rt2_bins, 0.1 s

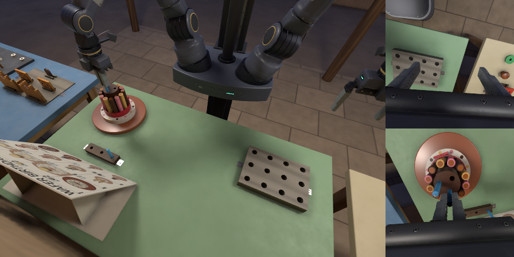R 381 -408 196, 0 0 -100, 30 95 0, 9. L 330 438 265, 0 0 -100, 0 100 0, 110. Base. Camera 851 68 659, -61 -16 -78, -28 96 3

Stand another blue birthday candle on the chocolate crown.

0 128 128 128 128 128 128 200 128 128 128 128 128 128 0 128 128 128
